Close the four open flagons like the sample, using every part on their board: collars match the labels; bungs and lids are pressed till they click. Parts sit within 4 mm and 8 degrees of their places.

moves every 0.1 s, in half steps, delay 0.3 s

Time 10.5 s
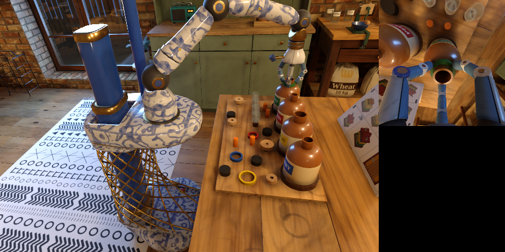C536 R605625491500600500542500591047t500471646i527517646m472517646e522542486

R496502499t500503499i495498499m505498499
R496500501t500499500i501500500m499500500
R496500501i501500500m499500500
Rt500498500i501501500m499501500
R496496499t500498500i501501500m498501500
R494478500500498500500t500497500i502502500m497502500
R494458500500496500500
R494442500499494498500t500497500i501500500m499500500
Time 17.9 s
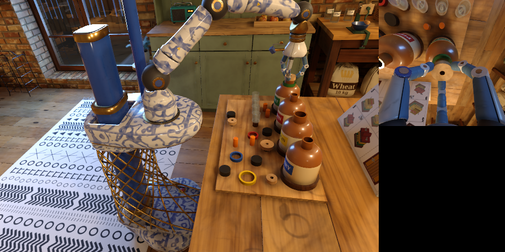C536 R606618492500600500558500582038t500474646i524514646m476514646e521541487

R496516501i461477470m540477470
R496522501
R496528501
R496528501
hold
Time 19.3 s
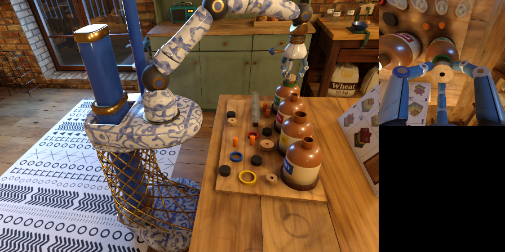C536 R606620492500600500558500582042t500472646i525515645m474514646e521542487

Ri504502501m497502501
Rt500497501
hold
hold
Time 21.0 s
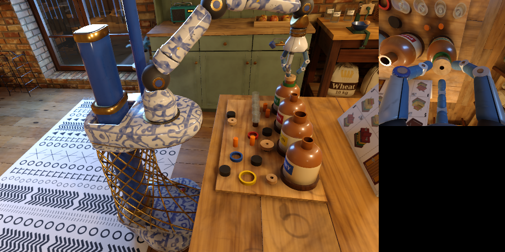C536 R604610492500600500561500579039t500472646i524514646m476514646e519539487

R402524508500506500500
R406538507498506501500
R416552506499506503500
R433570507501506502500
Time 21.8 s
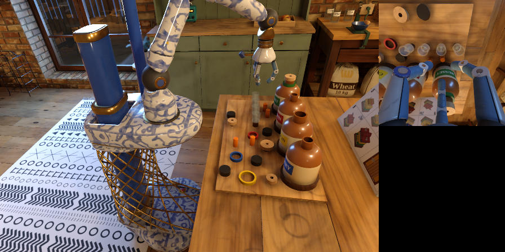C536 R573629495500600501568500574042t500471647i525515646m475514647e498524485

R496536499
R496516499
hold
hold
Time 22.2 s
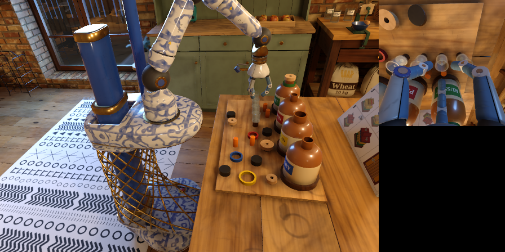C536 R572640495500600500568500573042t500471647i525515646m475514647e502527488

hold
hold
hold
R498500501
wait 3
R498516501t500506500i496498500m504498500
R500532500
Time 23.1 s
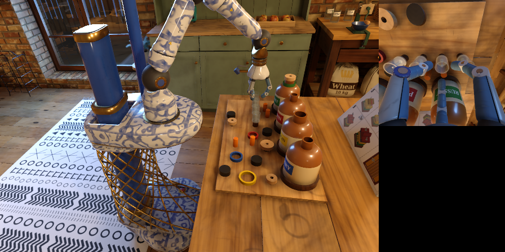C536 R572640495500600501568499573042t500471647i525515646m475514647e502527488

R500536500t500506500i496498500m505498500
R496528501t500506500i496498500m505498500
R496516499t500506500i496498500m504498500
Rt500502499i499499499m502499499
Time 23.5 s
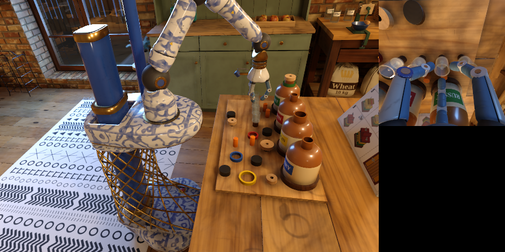C536 R572646495500600500568500573033t500477647i522513646m479512647e505529489

Rt500504497i494496497m507496496
Rt500508496i488493495m512493494
Rt500507497i490495496m510494496
hold
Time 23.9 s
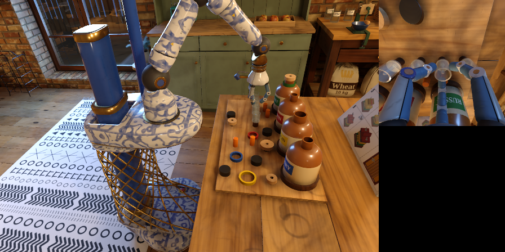C536 R572647494500600500568499573030t500479647i521512646m479512647e506530489

hold
R496482501
R498460501
R498432501498502501500
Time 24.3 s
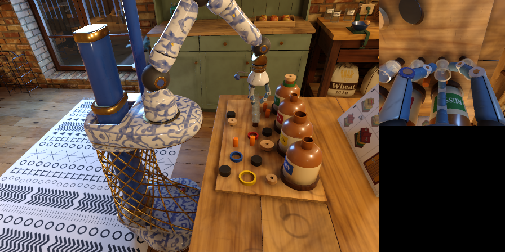C536 R572647494500600500568500573029t500479646i520512646m480512646e506530489

R504410501
R514400498500504500500t500507497i490496496m510494495
R528400497500508500500t500508497i488495495m512493495
R545406496500510500500t500509496i487494494m513493494
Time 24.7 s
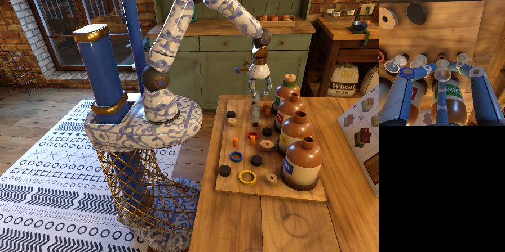C536 R573634495500600500569500573029t500479646i520512646m480512646e500526487

R558414496500508500500t500510496i486494494m514492494
R567424493501510502500
R577432492501510502500
R584440492500510500500
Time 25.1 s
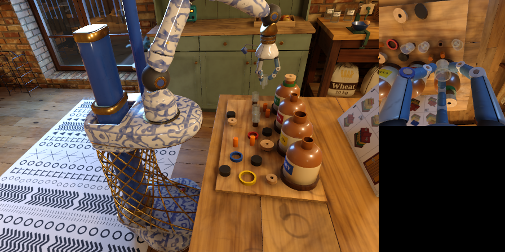C536 R582614494501600500573499569028t500480646i520512646m480512646e499525485

R580448493500508500500
R561472493499508498500
R541496495499508498500
R518514498
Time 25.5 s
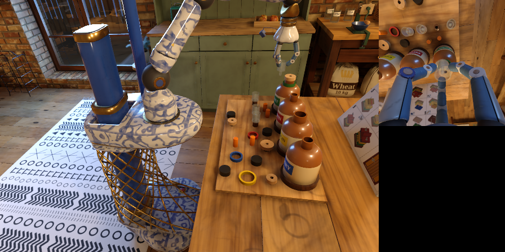C536 R599600492499600500577500563028t500480646i520512646m480512646e513534486

R504524501500502500500t500508497i488494495m513493494
R496518499t500506498i491496496m510495495
R494508500
hold
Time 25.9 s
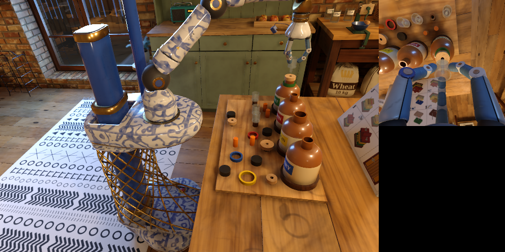C536 R605601492499600500580501561028t500480646i520512646m480512646e520540486

Ri490496496m510495496
hold
R494506500499500498500
R494510502
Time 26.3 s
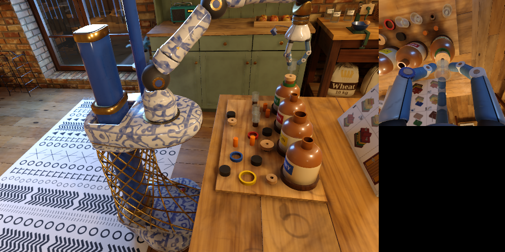C536 R605602491499600500580500561029t500480646i520512646m480512646e520540486

R494514502
R496516501e529534505
R496522499
R496530499
R494530500
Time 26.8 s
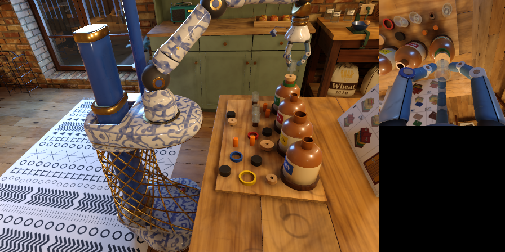C536 R605604492500600500580500561029t500480646i520512646m480512646e519540487

R494524500
R494514502
hold
Rt500507497i489495496m512495495
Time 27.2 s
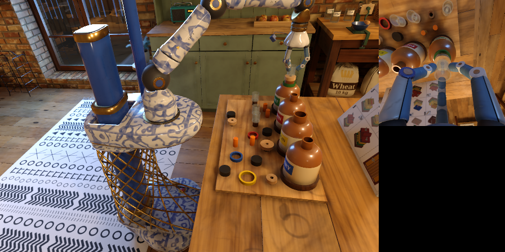C536 R605609492500600500580500561029t500480646i520512646m480512646e519540488

Rt500508496i487495495m514494494
R496504499t500507497i490496496m511495495
Rt500502499i497499499m504498499
R496502501t500499500i501500500m499500500
R496500501t500498500i501501500m498501500
Rt500498500i501501500m498501500
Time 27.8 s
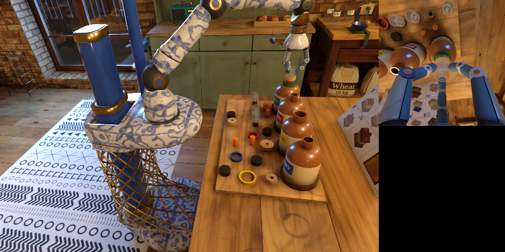C536 R605610492500600500580500561030t500479646i521512646m479512646e519540488

Rt500498500i502501500m498501500
R494498500t500493500i505503500m495503500
R494482500t500489500i508504500m493504500
R494464500i506503500
R491458497
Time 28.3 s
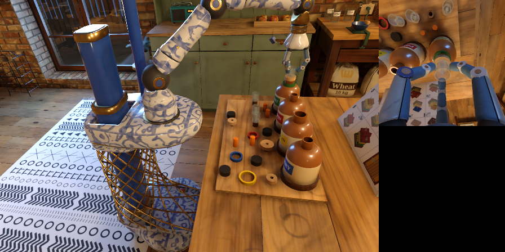C536 R605609492500600500580500561039t500474646i524514646m476514646e520540488

R484464490500502500500
R471490474
R453520458
R438540444
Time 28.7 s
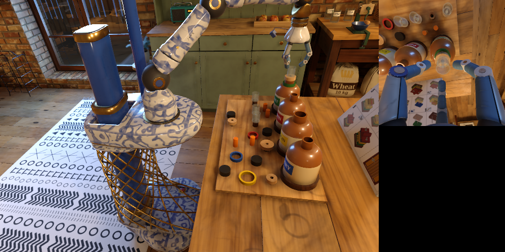C536 R605602491500600500580500560051t500466646i529517646m471517646e518539487

R432550438
R429554436
R429554436498502501500
R429554436
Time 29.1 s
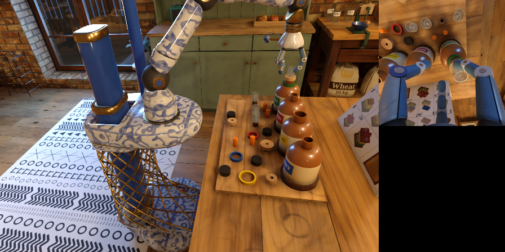C536 R594609480500600500580499560052t500466646i529517646m471517646e508530483

R431554434
R431556436
R432558438
R432562440500502500500
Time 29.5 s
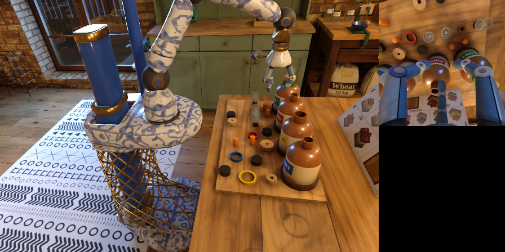C536 R579620466501600500581500559052t500466646i529517646m471517646e500525478

R437564440e525512488
R441570445
R449574453
R467576469
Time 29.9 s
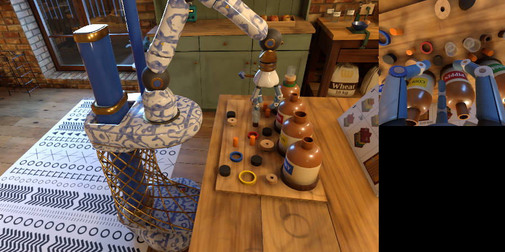C536 R566633453501600500581499559052t500466646i529517646m471517646e497523474

R482572485
R492556496
R496536499
R496516501
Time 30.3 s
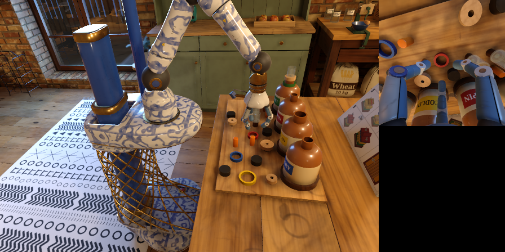C536 R558651446500600500581500559052t500466646i529517646m471517646e503526471

hold
hold
R498500501
R498502501t500502500i499499500m502499500
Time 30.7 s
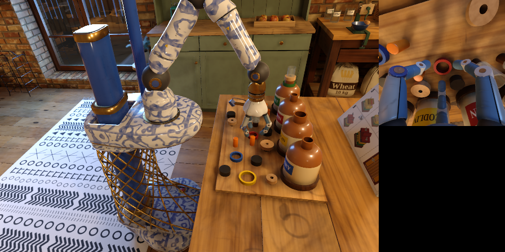C536 R558654446500600500581500559052t500466646i529517646m471517646e506528470

R498512501t500504500i497498500m504498500
R498520501
R498522501t500504500i497498500m504498500
R496518501t500504500i497498500m504498500
R496512501t500504500i497498500m504498500
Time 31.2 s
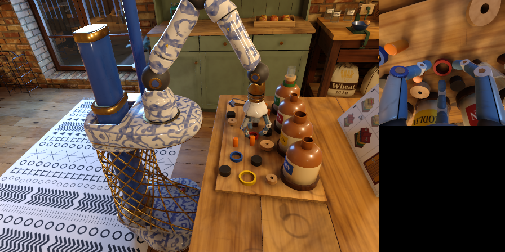C536 R558657446500600500581500559045t500470646i527515646m474515646e508529470

Rt500504500i497498500m504498500
Rt500501500i498499500m502499500
Rt500506498i492496497m508495497
Rt500511496i485492494m514491493
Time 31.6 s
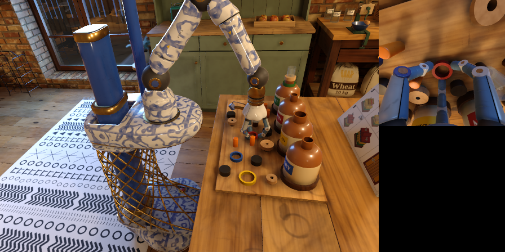C536 R558658446500600500581500559039t500473646i525514646m476514647e510530470

Rt500512495i483491493m516490492
hold
Ri485492493m516492493
R498498501
R498482501
R498460501
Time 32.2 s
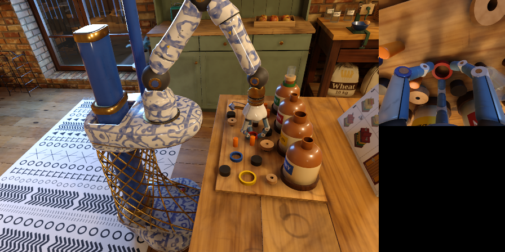C536 R558658446500600500581500559037t500474646i524513646m477513646e510530470

R501430502
R507408502499498498500
R516396505499494498500
R528398510499492498500
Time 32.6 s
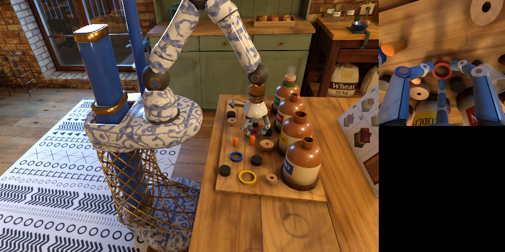C536 R559650446501600500581500559037t500474646i524513646m477513646e504526470

R545408515499492496500
R560420519498492494500
R575436524500490494500e553524515
R586452527501490496500
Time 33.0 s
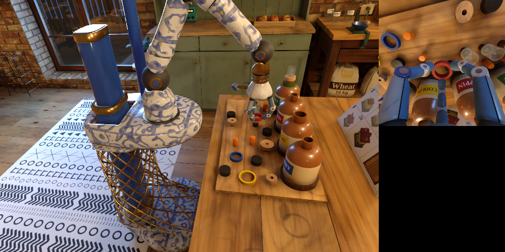C536 R564631448503600500579498562037t500474646i524513646m477513646e494521471

R592462532499490496500
R593466529498492494500
R580474527499492492500
R561488520500492494500
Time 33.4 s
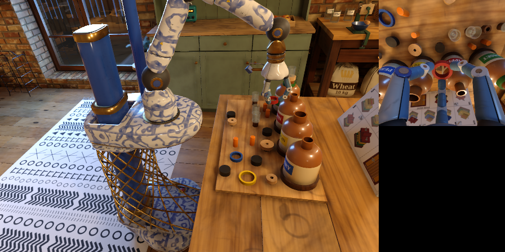C536 R581618452506600500574496567037t500474646i524513646m477513646e501525474

R533504512
R510518505499498496500
R498516501
hold
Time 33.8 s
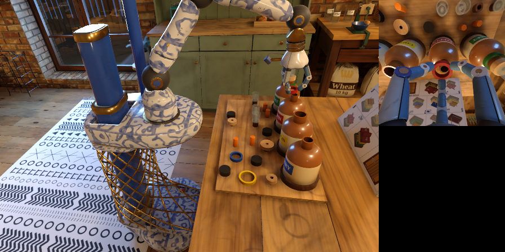C536 R597614457509600499570494571037t500474646i524513646m477513646e510530475

hold
R496500501
hold
hold
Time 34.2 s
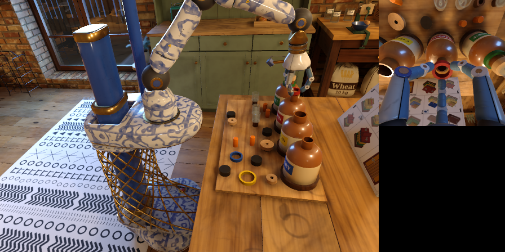C536 R598616457510599499570494572037t500474646i524513646m477513646e510530475

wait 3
R497504499
R500508500
R500510500
R498508501
R498506501
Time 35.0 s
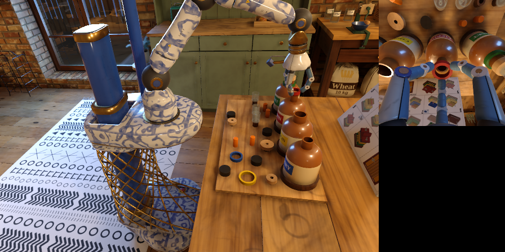C536 R598617457510599499570494572037t500474646i524513646m477513646e510530475

R498504501
R498506501501500504500
R498508501502500508500
R500518500502500512500
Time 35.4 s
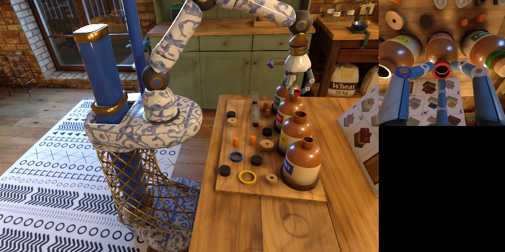C536 R598618457510599499570494572037t500474646i524513646m477513646e511531475

R498526501500500515500
R498530501501500510500
R496528501
R496518499
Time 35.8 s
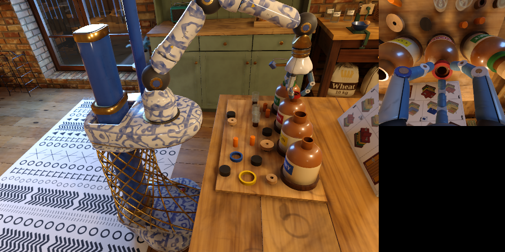C536 R599622457502600500570499572037t500474646i524513646m477513646e516535475

hold
hold
R496502501t500508497i488494495m512494495
R496500501t500503499i496498499m504498499
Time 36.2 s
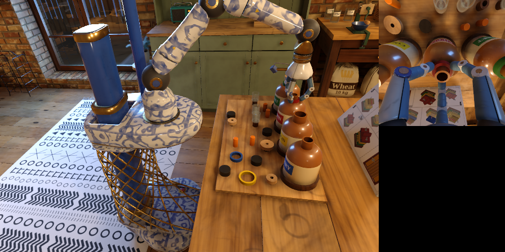C536 R599625457500600500570499572037t500474646i524513646m477513646e518536475

Rt500499500i501500500m499500500
R496500501t500499500i501501500m499501500
Rt500498500i501501500m499501500
R496496501t500498500i502501500m498501500
R495480497500496500500t500494500i505503500m494503500
R489464493498492501500t500488500i510506500m489506500
R479456479498490501500i508505500
R465458463500488500500t500492500
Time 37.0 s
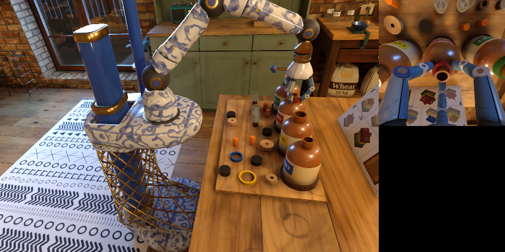C536 R599624457500600500570499572043t500471646i527515646m475515646e517536474

R448466443500488500500i502502500
R435478426500488500500
R428492418500488500500
R426500414500488500500
